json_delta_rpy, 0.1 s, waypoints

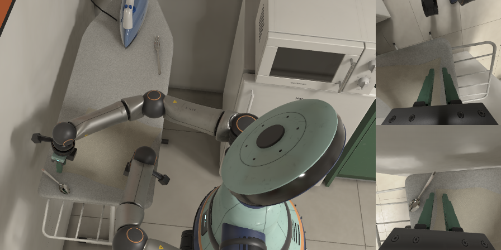R 621 -184 916, 19 -6 -98, -17 -98 3, 21. L 381 -132 921, 20 -8 -98, 18 98 -4, 20. Camera 236 572 2326, -1 -57 -82, -99 -8 7

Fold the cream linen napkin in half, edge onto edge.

{"right": {"position": {"x": 0.4, "y": -4.9, "z": -20.0}}, "left": {"position": {"x": 0.0, "y": 0.0, "z": -19.9}}}
